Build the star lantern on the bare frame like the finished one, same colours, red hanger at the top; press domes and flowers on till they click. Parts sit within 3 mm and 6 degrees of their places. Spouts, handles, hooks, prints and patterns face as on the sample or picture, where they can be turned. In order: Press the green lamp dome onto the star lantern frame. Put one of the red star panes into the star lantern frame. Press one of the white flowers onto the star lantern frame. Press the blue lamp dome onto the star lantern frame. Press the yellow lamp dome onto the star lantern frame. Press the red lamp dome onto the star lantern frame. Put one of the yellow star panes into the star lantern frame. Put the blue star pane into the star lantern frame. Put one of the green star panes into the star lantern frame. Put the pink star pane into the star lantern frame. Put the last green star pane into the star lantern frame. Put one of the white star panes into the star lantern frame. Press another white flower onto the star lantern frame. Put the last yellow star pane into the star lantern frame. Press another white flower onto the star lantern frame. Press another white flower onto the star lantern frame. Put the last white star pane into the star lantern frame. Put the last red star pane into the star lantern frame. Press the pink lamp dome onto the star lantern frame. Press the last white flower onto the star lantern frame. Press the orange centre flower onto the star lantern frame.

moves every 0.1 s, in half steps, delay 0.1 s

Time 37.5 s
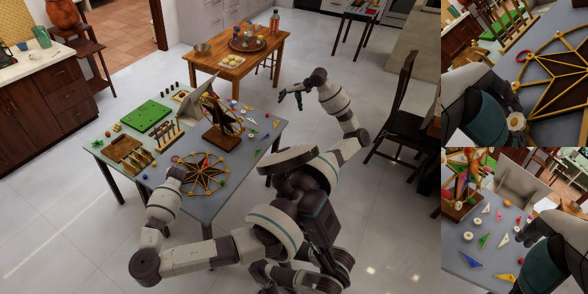C546 R610751586500600499422500562119t521486652i530630654m506630655e700774529 L433813484499600504549505413029t521469653i534420654m508419653e428761344

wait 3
Lt501485497i499507498m500506498
Lt501500500i500501500m500501500
Lt500501500i500499500m500499500
hold
L500502500t500500499i500499500m500499500
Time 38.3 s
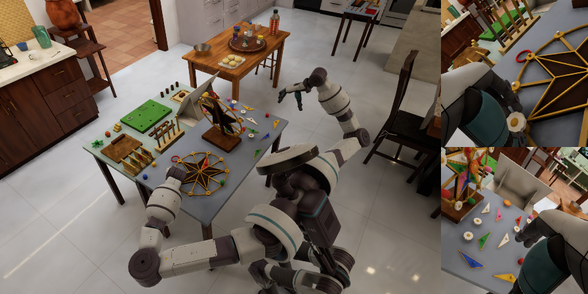C546 R609751586500600499422500562119t521486652i530630654m506630655e700774529 L433813484498600504549505413034t521471653i534418655m508417654e428761344

Li500499500m500499500
Lt500504500i500495500m500495500
Lt500507501i499491500m500492500
Lt500505501
Lt500501500i500496500
hold
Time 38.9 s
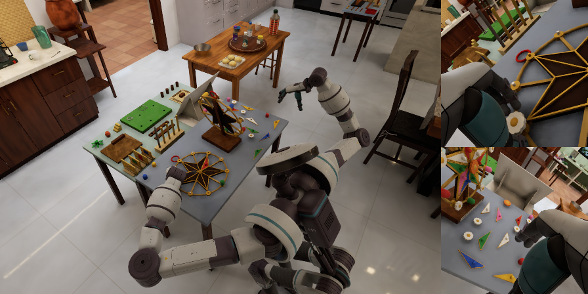C546 R609751586500600499422500562119t521486652i530630654m506630655e700774529 L433813484498600504549505413047t521477653i533409655m509409654e428761344

hold
L499502498499500498500t500499500
L501502496
L495488497m501499500
L485462505t501493499i500504499m500502499
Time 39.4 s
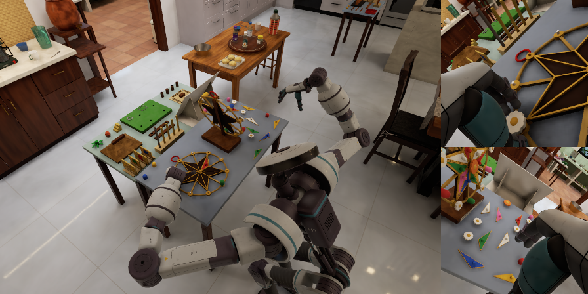C546 R609751586500600499422500562119t521486652i530630654m506630655e700774529 L433813484499600504549504413046t521475653i534409655m509409654e428761344

L456448515t500499500i500502500m500501500
L425458528498500501500t500496500i500502500m500502500e494478523
L402474535t501486498i499506499m500506499e493482533
L393484540499500502500t500501500i500499500m500501500e493490540
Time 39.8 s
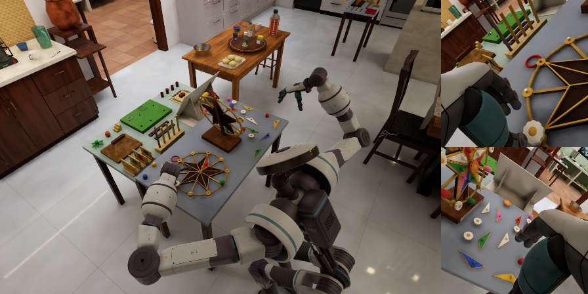C546 R610751586500600499422500562119t521486652i530630654m506630655e700774529 L423804487499600503549503413040t522471653i534412654m509411654e427757348

L392490538i500498501m500499501e494498543
L392496536501502502500e495500545
L394502536i500499500e496502543
L395510533e497504545
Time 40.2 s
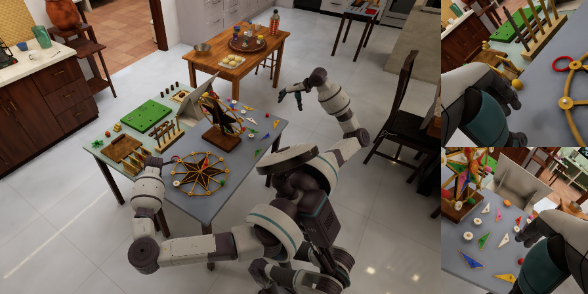C546 R609751586500600499422500562119t521486652i530630654m506630655e700774529 L400802495499600503548503413041t522472653i534411655m509411654e426756358

L411516530
L435522521
L462520511
L485512505
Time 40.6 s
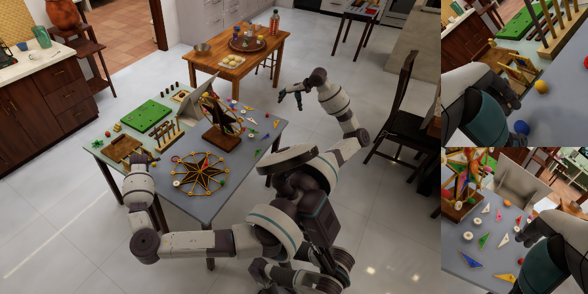C546 R609751587500600499422500562119t521486652i530630654m506630655e700774530 L384806500499600503548503413042t522473653i534411654m509411654e426758365

hold
hold
L500500500501500502500
hold
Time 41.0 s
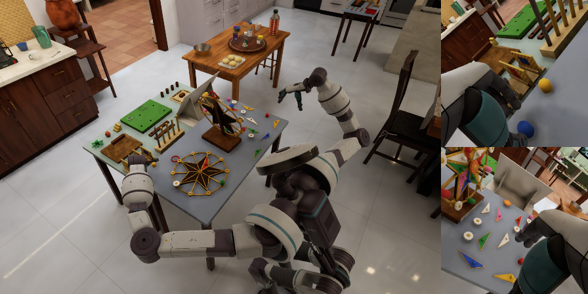C546 R609751586500600499422500562119t521486652i530630654m506630655e700774529 L383807501498600503548504413042t522473653i534411654m509411654e426758365

hold
L502514499
L502528499
L502538499
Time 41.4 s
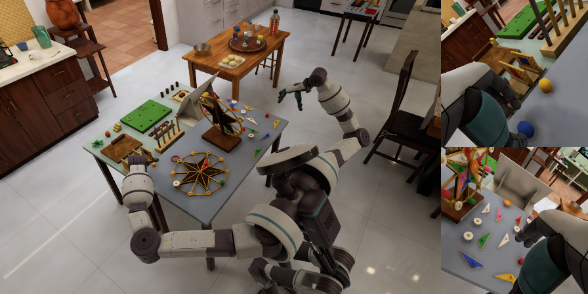C546 R609751586500600499422500562119t521486652i530630654m506630655e700774529 L383808501498600503548504413042t522473653i534411654m509411654e426760365

L500536500
L499528498
L500520500
L500510500
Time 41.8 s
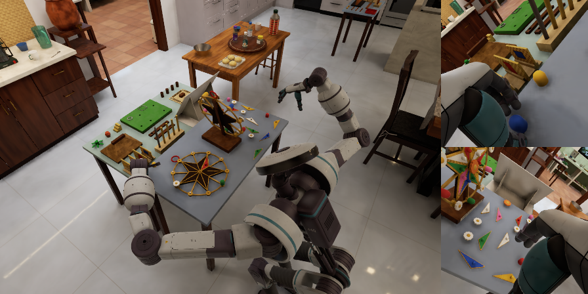C546 R609751586500600499422500562119t521486652i530630654m506630655e700774529 L383815501498600503548504413042t522473653i534411654m509411654e426763365

hold
hold
Lt500497500i500503500m500503500
Lt500496500i500505500m500505500
Lt500496500m500505500
